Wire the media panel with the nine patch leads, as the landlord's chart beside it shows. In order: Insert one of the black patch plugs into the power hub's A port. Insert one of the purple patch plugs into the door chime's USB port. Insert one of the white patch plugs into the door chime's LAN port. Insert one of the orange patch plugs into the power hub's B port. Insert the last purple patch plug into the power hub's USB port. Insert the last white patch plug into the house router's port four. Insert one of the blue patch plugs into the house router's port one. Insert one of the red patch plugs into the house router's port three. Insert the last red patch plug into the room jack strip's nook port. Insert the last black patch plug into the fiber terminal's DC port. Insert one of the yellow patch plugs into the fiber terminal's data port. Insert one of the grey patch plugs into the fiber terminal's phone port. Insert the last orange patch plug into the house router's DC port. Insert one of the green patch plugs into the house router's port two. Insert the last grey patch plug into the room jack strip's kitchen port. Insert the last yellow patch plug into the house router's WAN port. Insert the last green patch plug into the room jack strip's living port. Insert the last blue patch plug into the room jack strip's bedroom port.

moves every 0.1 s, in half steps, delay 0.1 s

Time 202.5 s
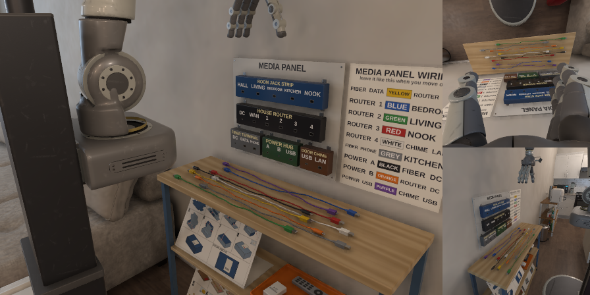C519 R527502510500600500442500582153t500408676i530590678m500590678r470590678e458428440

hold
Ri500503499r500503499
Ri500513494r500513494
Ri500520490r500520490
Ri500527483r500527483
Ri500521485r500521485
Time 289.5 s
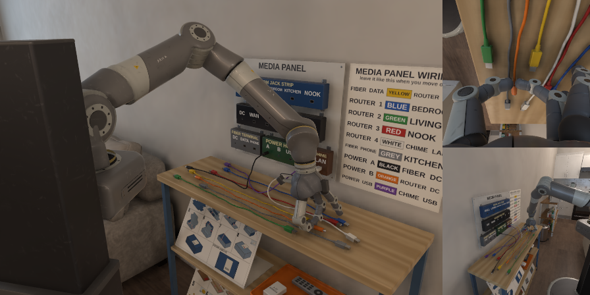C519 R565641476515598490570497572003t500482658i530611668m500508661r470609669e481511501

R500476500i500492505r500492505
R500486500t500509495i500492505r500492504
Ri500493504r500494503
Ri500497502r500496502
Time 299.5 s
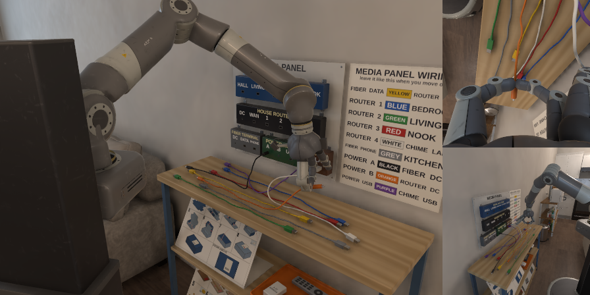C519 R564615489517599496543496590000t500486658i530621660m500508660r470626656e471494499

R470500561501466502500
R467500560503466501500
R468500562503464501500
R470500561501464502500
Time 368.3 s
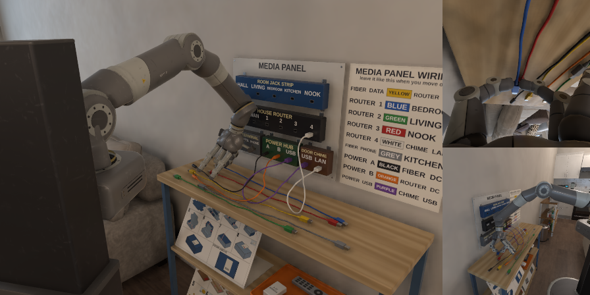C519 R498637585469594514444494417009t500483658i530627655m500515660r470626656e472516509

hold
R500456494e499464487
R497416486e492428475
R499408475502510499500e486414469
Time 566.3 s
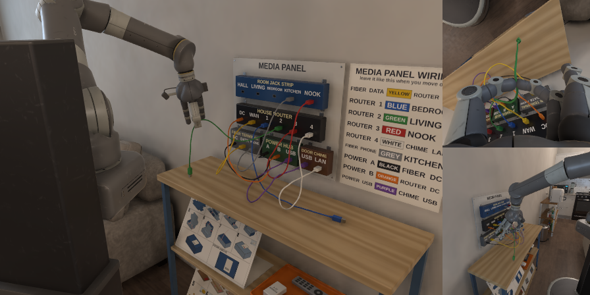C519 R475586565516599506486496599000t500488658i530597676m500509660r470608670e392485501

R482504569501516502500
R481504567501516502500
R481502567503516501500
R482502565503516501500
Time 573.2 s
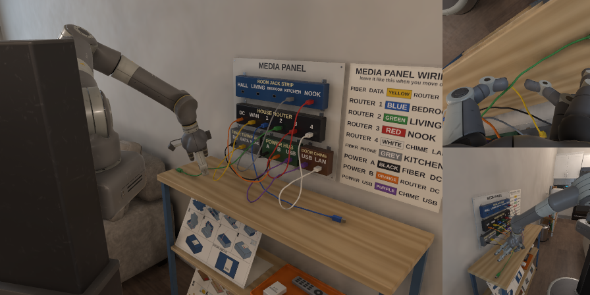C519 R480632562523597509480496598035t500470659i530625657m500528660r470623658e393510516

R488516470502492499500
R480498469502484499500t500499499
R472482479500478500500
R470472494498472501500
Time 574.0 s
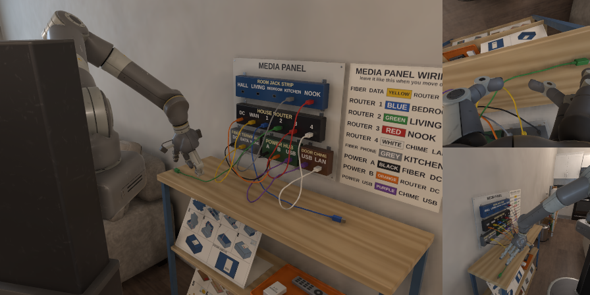C519 R471628558520597516453495588046t500464658i530625657m500533660r470623658e389501510

R497494503
R499498503498498501500
hold
hold
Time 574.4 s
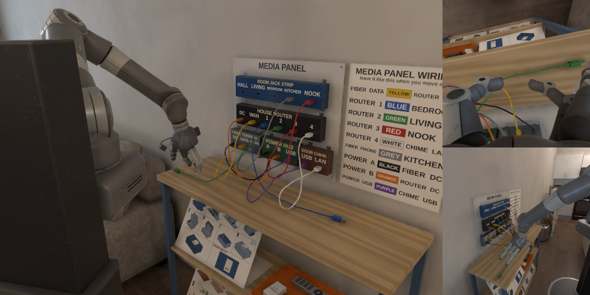C519 R470627559519597516450496586046t500464658i530625657m500533660r470623658e389499509

hold
R495496508502484499500t500503500m500496500
R491494516502470499500t500510500m500488500
R490494519502464499500m500488500
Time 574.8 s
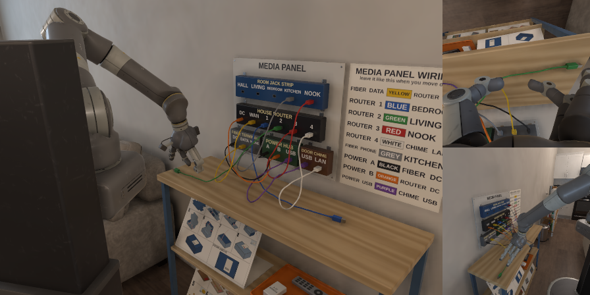C519 R469626560518597518443495582042t500466658i530625657m500531660r470623658e389499509

R488496520502464499500t500506500m500496500
R488496520502464499500t500503499i500498502m500497498r500500499
R488496520502464499500t500500499i500500501m500497500r500501498
R488496520502466499500t500502500m500496501e509496501
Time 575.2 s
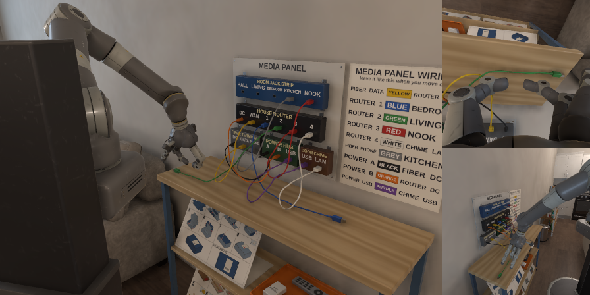C519 R466625565513596523422495563026t500474658i530624657m500522659r470621660e392496509

R489496517502466499500t500504500m500497501e507496502
R489494517504464499500e511494502
R490494519504464499500t500500499m500498499e515494501
R490496519502464499500t500504498i500499500m500491496r500503497
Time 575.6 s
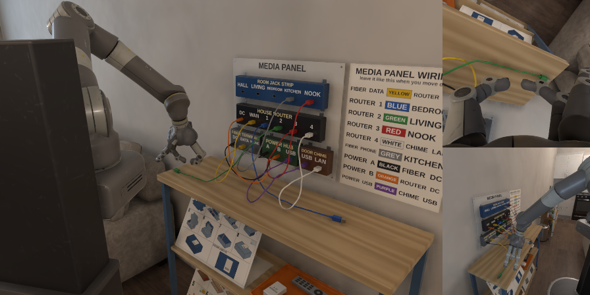C519 R464624569507596528408495539019t500477658i530623659m500519660r470619662e394495509

R490496519503466501500t500502500i500502498m500499500r500505495
R488494520503466501500t500503499i500502498m500497499r500505496
R488496520502464499500t500501501i500505496m500504502
R490496519502464499500i500505496
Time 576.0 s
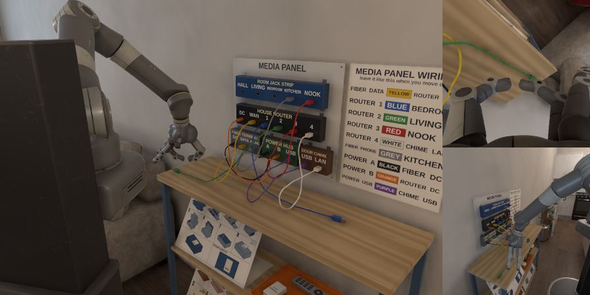C519 R461623573499595530401495513013t500479657i530620661m500515659r470620661e398494510

R491496521503466501500r500504496
R493494520503466501500
R493494520503464501500m500501500
R491496521503464501500i500502498r500504496
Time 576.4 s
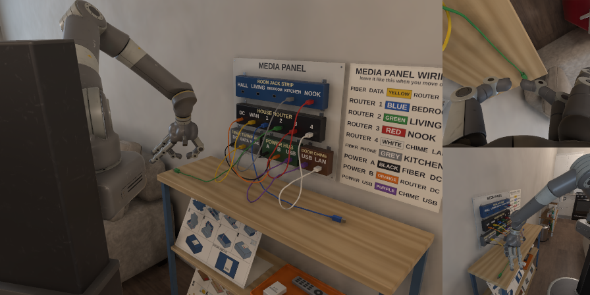C519 R459622578491595530401496485016t500479658i530623658m500518660r470622660e402494511

R493496520501466502500r500503497e518512512
R491496521501466502500
R492496523503464501500
R492496523503464501500
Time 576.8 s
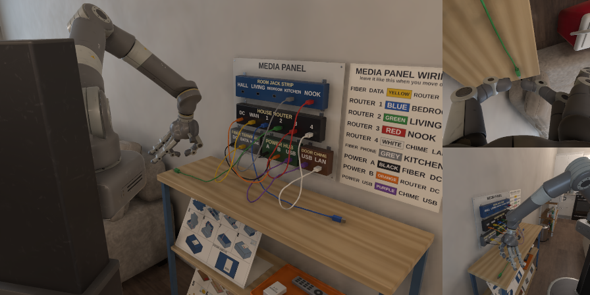C519 R456622582483595527409495459016t500479658i530623659m500518660r470621661e407496514

R493496520503466501500r500503497
R493498520501466502500
R493506520501466502500
R494536517501470504500r500503497
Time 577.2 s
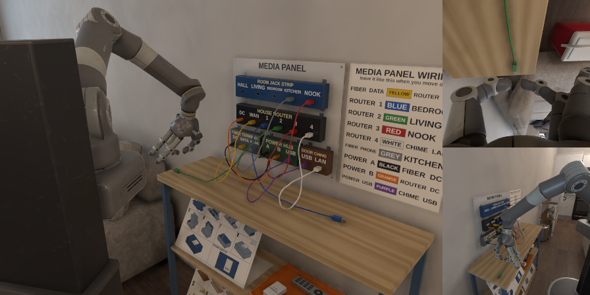C519 R455621587475594522424495436017t500479658i530623659m500518660r470619662e411499516

R496564512503478501500
R497558508r500503497
R497534503r500503497
R499516498r500503497
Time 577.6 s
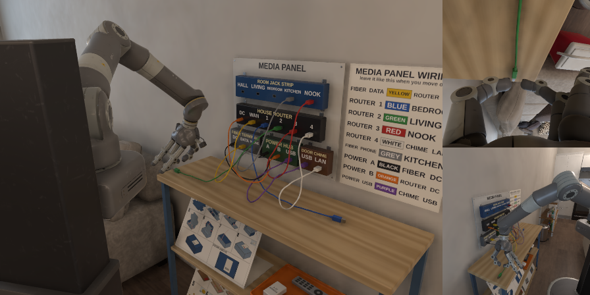C519 R453632589471594519433495426017t500479658i530623659m500518660r470617663e416508520

R502508499500500500500
Rr500505496
Rr500506495
Rr500506495
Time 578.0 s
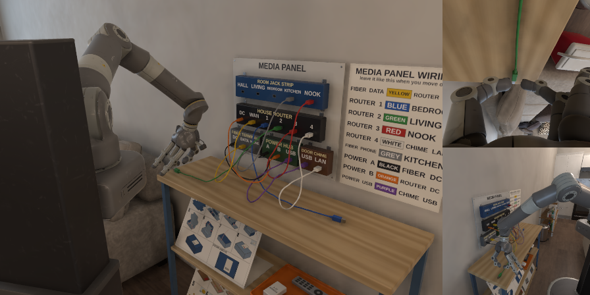C519 R453634589471594519433495426017t500479658i530623659m500518660r470617663e416509521

R500500500r500505496
Rr500505496
Rr500504496
R500500500t500496500m500504500
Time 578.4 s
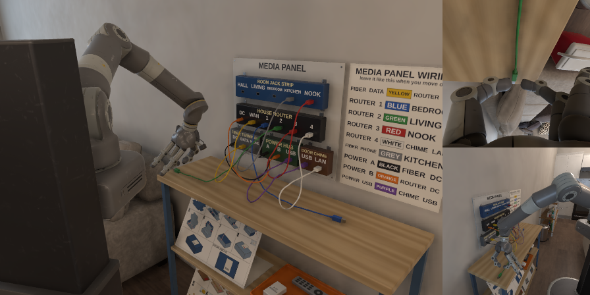C519 R453634589471594519433495426017t500479658i530623659m500518660r470623659e416509521

R496504506502502499500r500503497
R490508513502504499500r500505496
R487510516501504497500
R489510515503504497500r500502498
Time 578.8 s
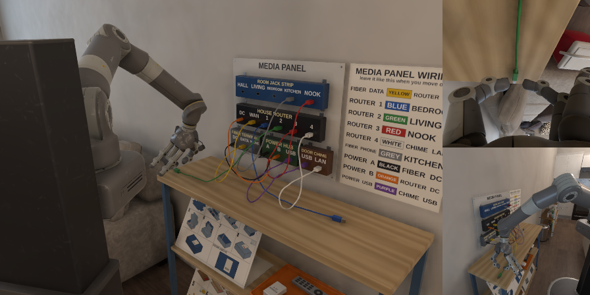C519 R452635591472594521431496427024t500475658i530623659m500522660r470624658e416510521

R489510515
R489512515504502499500
R493520509
R496530501
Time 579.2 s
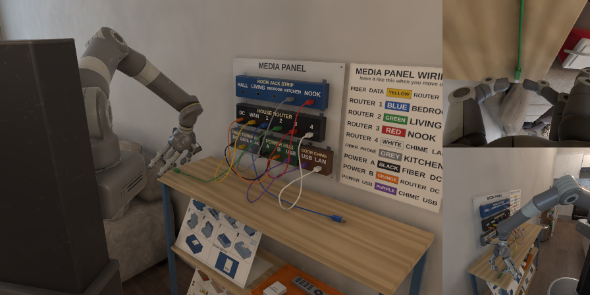C519 R450638594474594523430498429024t500475658i530623659m500522660r470624657e413512522

R502526499
R503516501
R503506503
R504502505e494508500
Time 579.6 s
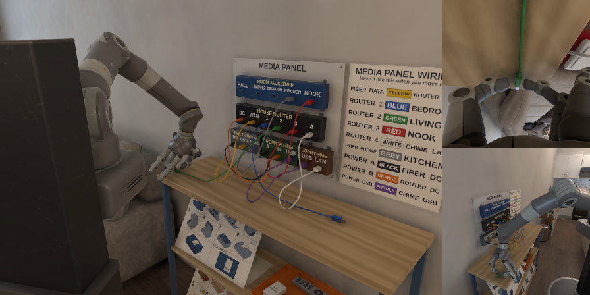C519 R450642595474594523430499429024t500475658i530623659m500522660r470624657e414516523

R506496504
R507492506
R510490509
R513492510
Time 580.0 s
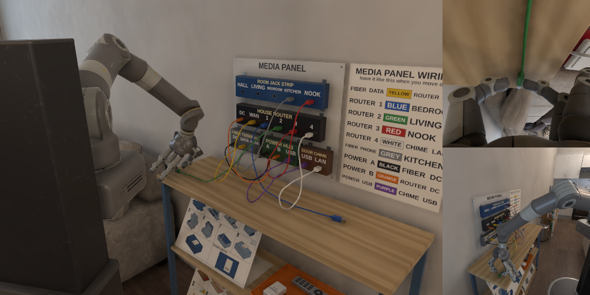C519 R451641596474594523430499429024t500475658i530623659m500522660r470624657e414517523

R513494510
R513496512
R513500512
R513504510
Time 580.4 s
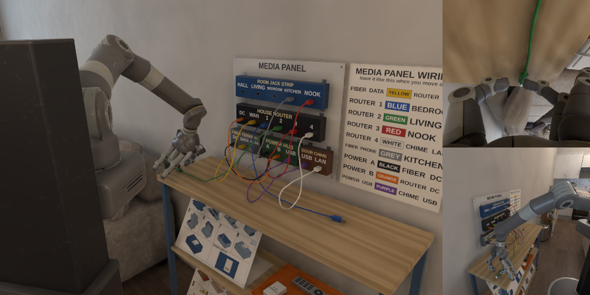C519 R454640599474594523430499429024t500475658i530623659m500522660r470624657e417518523

R507506506
R503508501
hold
hold
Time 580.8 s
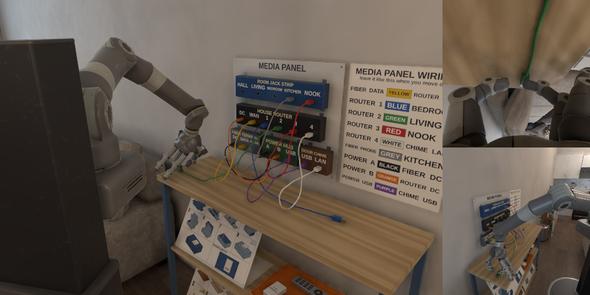C519 R455642600474594523430499429024t500475658i530623659m500522660r470624657e418520524

hold
R497500497t500505500i500502498m500495500
R494500496499502498500
R494500496t500505500
R496500495500504500500t500504500m500496500
